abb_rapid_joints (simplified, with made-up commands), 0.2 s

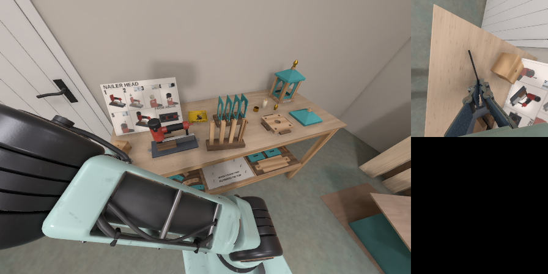R joints -78 40 -32 109 -37 18 152, 480 365 37, 60 -3 -80, 72 47 52, 3. Torso joints 281. Base. Camera -3 111 618, 66 -20 -72, -30 -96 0
MoveAbsJ [-77.6,40.2,-31.5,109.1,-37.0,18.3,152.4], v10, fine, tool0;
g_MoveTo 3.0;
Set_torso [281.5];
Set_base [0.0,0.0,0.0];

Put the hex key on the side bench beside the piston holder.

MoveAbsJ [-77.6,40.6,-31.5,108.9,-36.7,18.2,152.2], v20, fine, tool0;
g_MoveTo 0.0;
Set_base [0.0,0.1,0.0];
